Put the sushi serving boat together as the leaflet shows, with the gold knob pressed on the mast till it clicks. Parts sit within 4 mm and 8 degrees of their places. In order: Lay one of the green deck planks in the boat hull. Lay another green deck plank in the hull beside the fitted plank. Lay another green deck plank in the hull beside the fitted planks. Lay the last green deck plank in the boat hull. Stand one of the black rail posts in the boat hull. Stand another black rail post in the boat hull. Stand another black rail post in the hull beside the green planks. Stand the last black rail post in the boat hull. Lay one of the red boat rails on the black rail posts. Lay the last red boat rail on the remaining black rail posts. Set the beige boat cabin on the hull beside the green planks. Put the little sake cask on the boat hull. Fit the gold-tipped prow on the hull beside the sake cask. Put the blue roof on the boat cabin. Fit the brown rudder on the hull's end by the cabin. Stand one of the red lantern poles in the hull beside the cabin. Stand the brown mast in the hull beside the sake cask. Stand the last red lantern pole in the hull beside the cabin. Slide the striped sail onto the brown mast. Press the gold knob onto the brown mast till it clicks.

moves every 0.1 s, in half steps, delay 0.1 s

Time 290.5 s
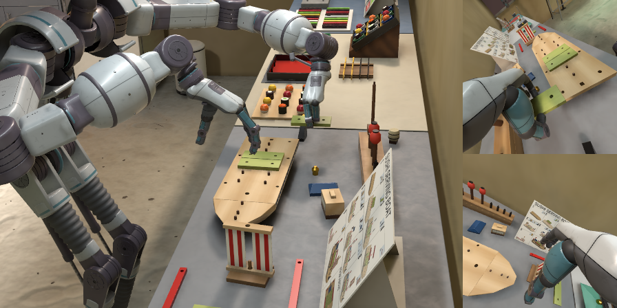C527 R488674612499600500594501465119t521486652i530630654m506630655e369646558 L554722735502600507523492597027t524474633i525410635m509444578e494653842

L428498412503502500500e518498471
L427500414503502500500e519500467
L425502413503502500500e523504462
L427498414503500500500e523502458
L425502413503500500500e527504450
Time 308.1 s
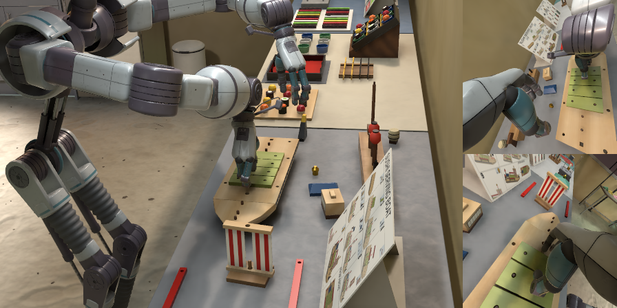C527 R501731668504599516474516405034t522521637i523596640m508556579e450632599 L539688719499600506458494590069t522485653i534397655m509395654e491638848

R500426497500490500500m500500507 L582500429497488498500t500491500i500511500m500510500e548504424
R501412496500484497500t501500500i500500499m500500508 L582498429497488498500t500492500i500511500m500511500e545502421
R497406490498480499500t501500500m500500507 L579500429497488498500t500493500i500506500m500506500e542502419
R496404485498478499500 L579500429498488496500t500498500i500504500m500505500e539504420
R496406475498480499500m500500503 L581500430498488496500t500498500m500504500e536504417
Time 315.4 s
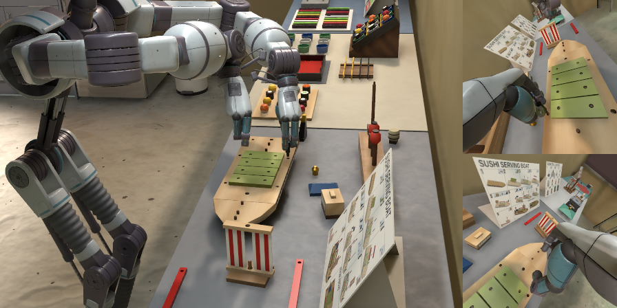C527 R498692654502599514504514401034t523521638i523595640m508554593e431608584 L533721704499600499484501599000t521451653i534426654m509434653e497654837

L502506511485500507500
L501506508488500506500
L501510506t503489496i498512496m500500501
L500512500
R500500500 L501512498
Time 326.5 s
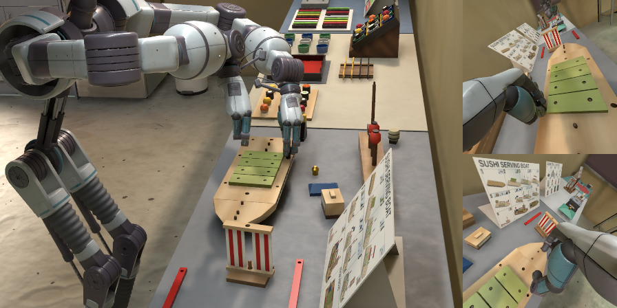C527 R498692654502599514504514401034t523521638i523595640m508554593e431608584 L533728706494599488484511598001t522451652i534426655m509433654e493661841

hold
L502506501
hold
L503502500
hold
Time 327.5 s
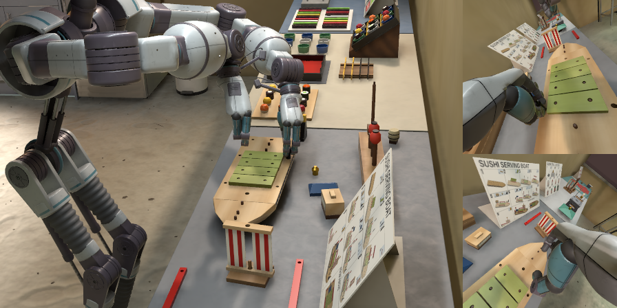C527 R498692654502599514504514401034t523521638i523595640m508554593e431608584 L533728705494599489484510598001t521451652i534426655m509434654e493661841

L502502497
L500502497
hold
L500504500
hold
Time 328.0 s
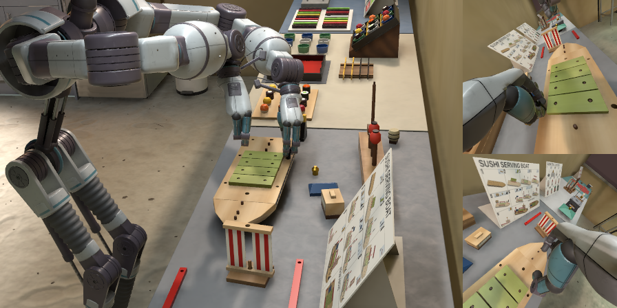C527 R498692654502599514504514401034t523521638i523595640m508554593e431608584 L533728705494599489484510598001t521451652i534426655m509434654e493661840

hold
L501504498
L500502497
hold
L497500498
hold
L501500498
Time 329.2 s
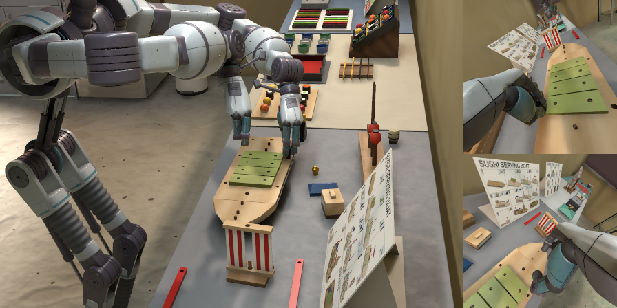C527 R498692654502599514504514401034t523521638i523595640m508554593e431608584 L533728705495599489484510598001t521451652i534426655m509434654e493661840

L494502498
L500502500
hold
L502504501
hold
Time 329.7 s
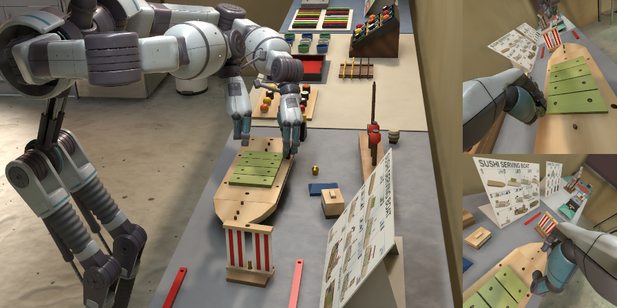C527 R498692654502599514504514401034t523521638i523595640m508554593e431608584 L533728705494599489484510598001t521451652i534426655m509434654e493661840

L500506500
hold
L496502502
L493502502
hold
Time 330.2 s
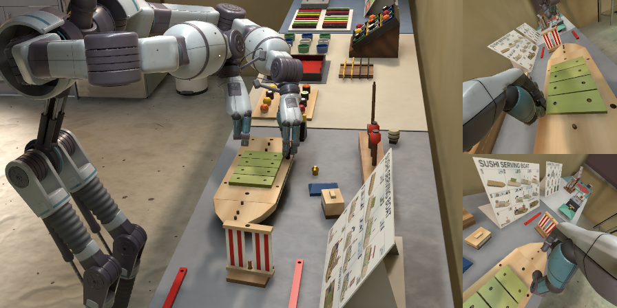C527 R498692654502599514504514401034t523521638i523595640m508554593e431608584 L533728705495599488484511598001t521451652i534426655m509434654e493661841

L498500503
L500500503
L502504501
hold
L499506502
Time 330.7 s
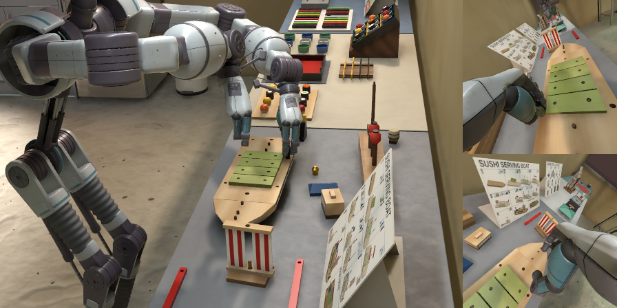C527 R498692654502599514504514401034t523521638i523595640m508554593e431608584 L533728706495599488484511598001t521451652i534426655m509433654e492661841

hold
L498504503
L496502505
L495504506
L498502506
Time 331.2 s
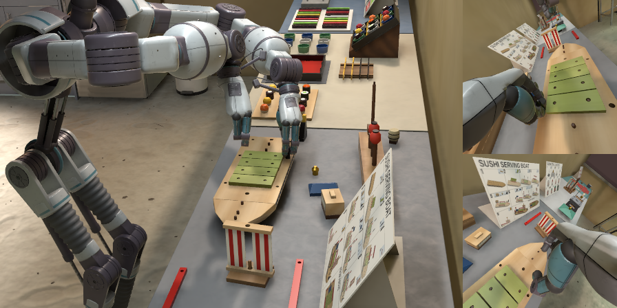C527 R498692654502599514504514401034t523521638i523595640m508554593e431608584 L533728706495599488484511598001t521451652i534426655m509433654e492661841

L500500503
L500502500
L500504500
hold
L499506502
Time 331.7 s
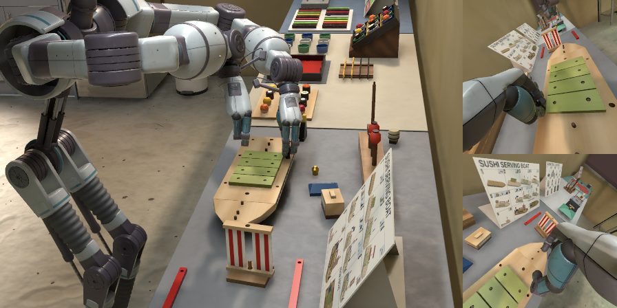C527 R498692654502599514504514401034t523521638i523595640m508554593e431608584 L533728706495599488484511598001t521451652i534426655m509433654e492661841

hold
L499504504
L501502506
L502504501
Lt503491497m500501500
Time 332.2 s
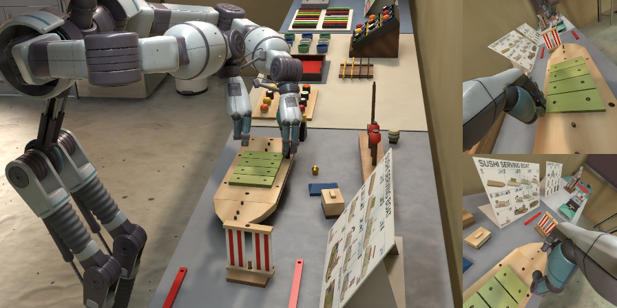C527 R498692654502599514504514401034t523521638i523595640m508554593e431608584 L533728706495599488484511598001t521451652i534426655m509433654e492661842

L502506501
L500506503
hold
L501504506
L502504504
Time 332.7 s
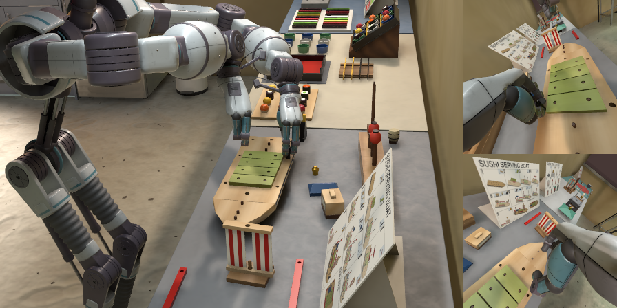C527 R498692654502599514504514401034t523521638i523595640m508554593e431608584 L533728706495599488484511598001t521451652i534426655m509433654e492661841

L502504501
hold
L502506501
hold
hold
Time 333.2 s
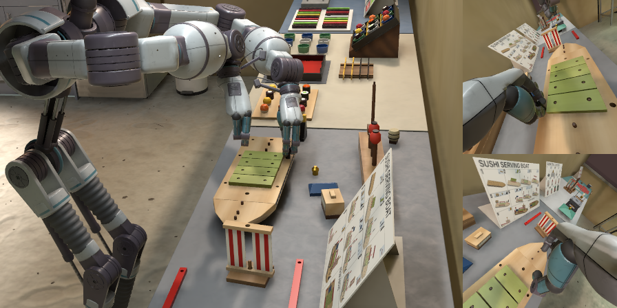C527 R498692654502599514504514401034t523521638i523595640m508554593e431608584 L533728706494599488484511598001t522451652i534426655m509433654e492661841

L504502505
L503502502
L502504501
hold
L500506503
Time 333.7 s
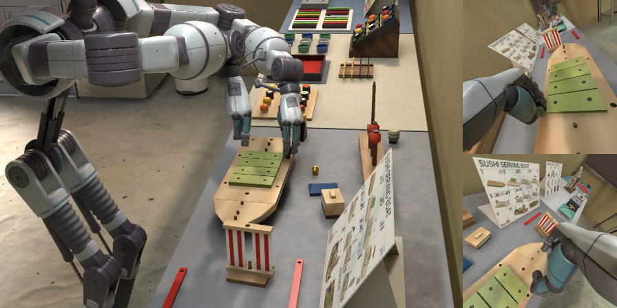C527 R498692654502599514504514401034t523521638i523595640m508554593e431608584 L533728706494599488484511598001t522451652i534426655m509434654e492662841

L502508501
L503506502
L503504502
hold
L502504501
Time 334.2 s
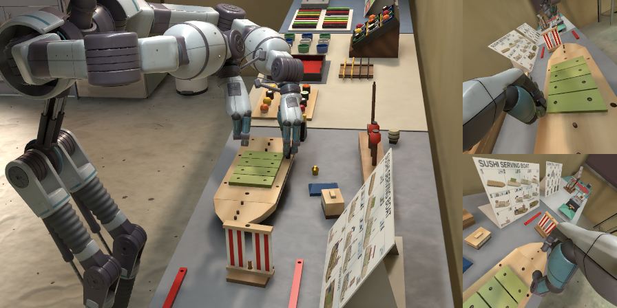C527 R498692654502599514504514401034t523521638i523595640m508554593e431608584 L533728706494599488484511598001t522451652i534426655m509434654e492662841

hold
hold
hold
L503502502
L506502502
L506502502
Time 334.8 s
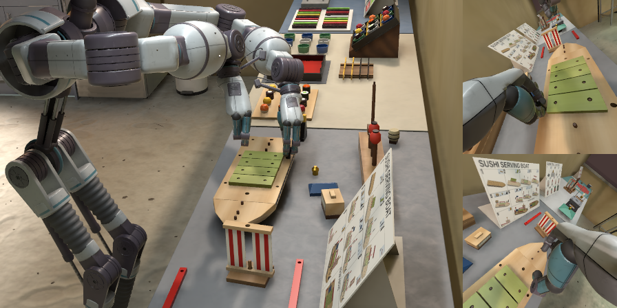C527 R498692654502599514504514401034t523521638i523595640m508554593e431608584 L533728706494599488484511598001t522451652i534426655m509434654e492662841

L507500500
L506498499
L504498501
hold
hold
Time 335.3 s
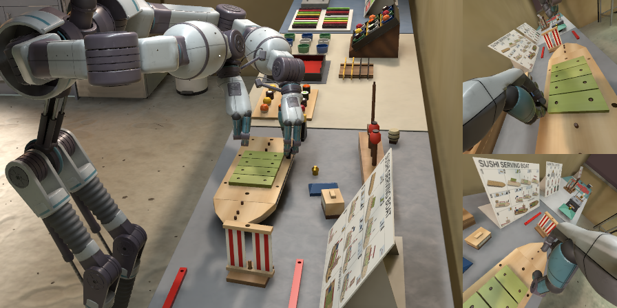C527 R498692654502599514504514401034t523521638i523595640m508554593e431608584 L534728706494599489484510598001t522451652i534426655m509434654e493662840

L500500500500500500500
hold
hold
hold
hold
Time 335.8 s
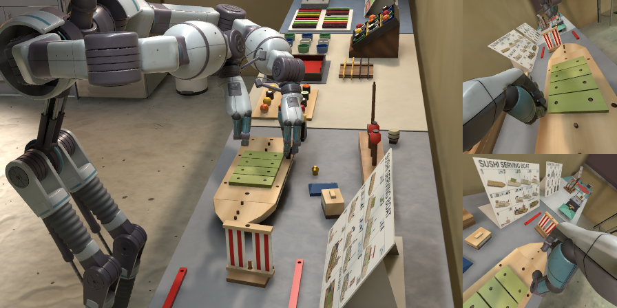C527 R498692654502599514504514401034t523521638i523595640m508554593e431608584 L534728706494599489484510598001t522451652i534426655m509434654e493662840

R498492489500496500500 L504498501t501495499i499506498
R495482476498494499500 Lt500499500i500501500
R489480455498490499500 Lt500501500i500499500m500499500
R482484433498484499500 L503498500
R478490412498480499500 L503498500i499499500m500498500
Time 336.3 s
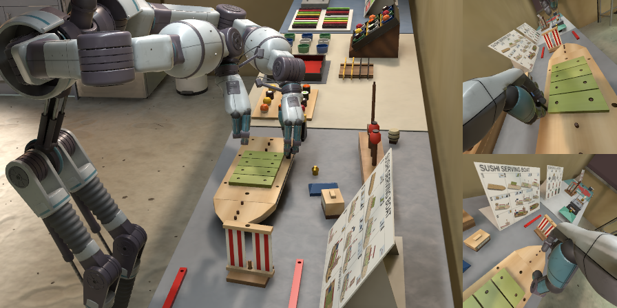C527 R497689650502599513509513401034t523521638i523595640m508554593e426607581 L534728706494599489484510598003t522453653i534425655m509433654e493662840

R473492401497478498500e398504440 Lt500501500m500498500
R475496405497480498500e402502448 L500498500t500504499i499496499m500495500
R479498420497482498500 L500496500t500511500i500492499m500489500
R485498442498486499500 L502486501t500514500i500489499m500487500
R490500463498492499500 L502474501t500513501i500490500m500487501
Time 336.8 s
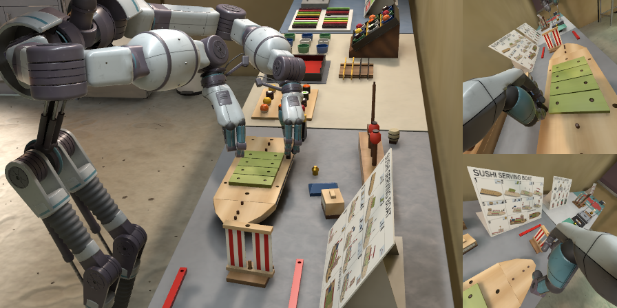C527 R491687627501599512526511404034t523521638i523595640m508554593e402608568 L534727706494599489484510598014t522458652i533419654m509427654e493662841

R495500479498496499500 L500452500500498500500i500495501
R498500489 L505434496500496500500i500500501
L525426479503488500500i500502500e519468481
R500500497500500500500 L549430459504480501500i500503500e533466458
R501502498 L570448442504476501500e542474439
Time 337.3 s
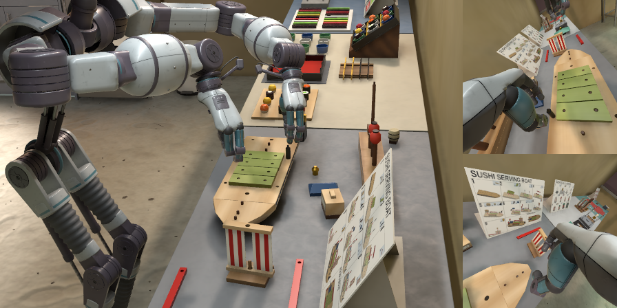C527 R490687621501599511531510405034t523521638i523595640m508554593e396609565 L537714705495599489480510597037t521470653i533412655m509414655e494657840

L583470434504476501500
L588482431506476499500
L589488429506476499500
L588494431507474498500e540490405
L589498429505474496500e535488404
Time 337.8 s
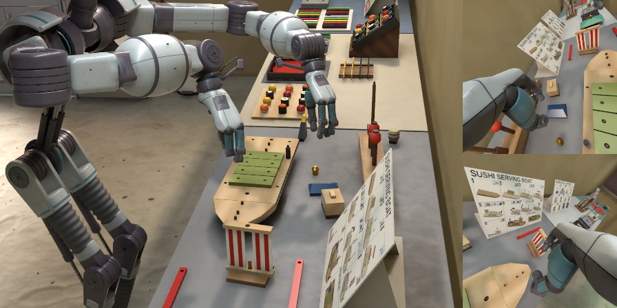C527 R490687621501599511531510405034t523521638i523595640m508554593e396609565 L557705688495600492460505591036t521471653i533413655m509414655e505653820

L589502429505476496500e530490401
L589506429505476496500e527494396
L589512429506476495500e522494392
L584518433505476494500e516496393
L572524441505478494500
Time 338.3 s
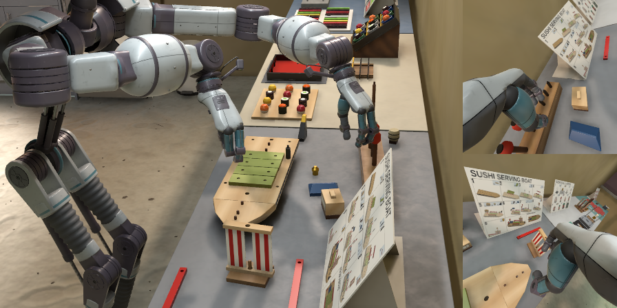C527 R490687621501599511531510405034t523521638i523595640m508554593e396609565 L581706670497600497441501581036t521471653i533414655m509414655e513651793

L556530454504482495500
L532536474502488497500
L514532491501494496500
L506522499
L502512501500498497500
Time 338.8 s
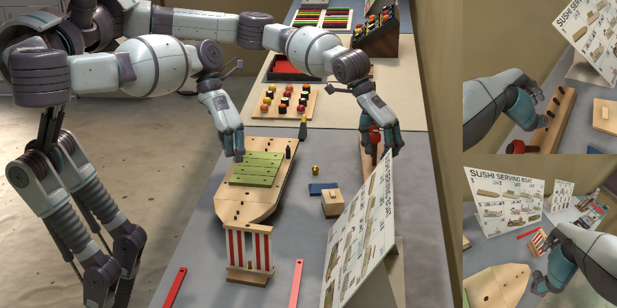C527 R490687620501599511531510405034t523521638i523595640m508554593e396609565 L593713660499600500431500572036t521471653i533414655m509414655e514653775

L500506500
hold
hold
hold
hold
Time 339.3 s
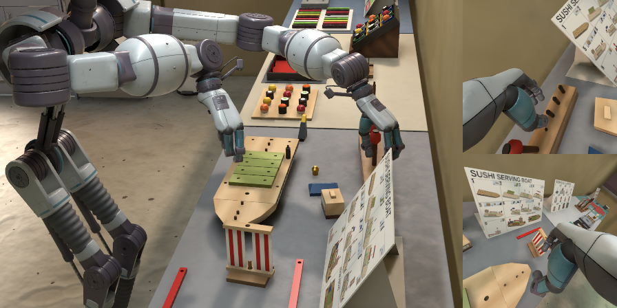C527 R490687621501599511531510405034t523521638i523595640m508554593e396609565 L593715660500600499430501572036t521471653i533414655m509414655e514654775

L498508499t500498500i500503500m500502500
L495516496502500501500t500495500i500506500m500505500
L495528496t500495500i500507500m500505500
L500536497t500495500i500507500m500505500
L500542500500502500500t500496500i500507500m500505500
L500540500t500496500i500507500m501505500e498514496
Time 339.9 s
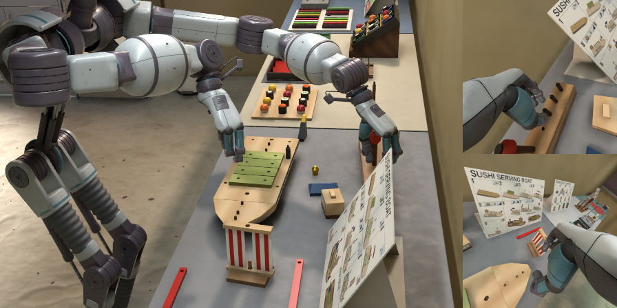C527 R490687621501599511531510405034t523521638i523595640m508554593e396609565 L593720660500600500430500571024t522465653i533421655m509419655e514656774

L500532500500500500500t500496500i500507500m501506500
L498524499t500496500i500507500m500506500
L498512499t500495500i500507499m500506500
Lt499495500i500506499m500506500
Lt499498500m500506500
